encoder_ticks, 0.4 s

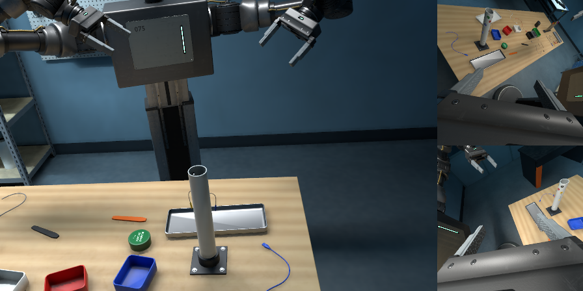R joints 106 54 -48 143 -62 21 -37, 364 -125 513, 27 77 -57, 91 -40 -11, 110. L joints 102 75 -69 114 -67 41 -80, 454 315 449, 20 -76 -62, -83 -47 30, 109. Torso joints 781. Camera 1480 -37 808, -84 13 -52, 20 98 -8
3257,2665,1500,3679,1348,2283,1624,110,3214,2899,1263,3347,1290,2509,1143,109,781

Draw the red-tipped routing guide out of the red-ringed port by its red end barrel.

3256,2666,1499,3678,1348,2283,1622,110,3143,2893,1261,3415,1409,2366,1210,89,781
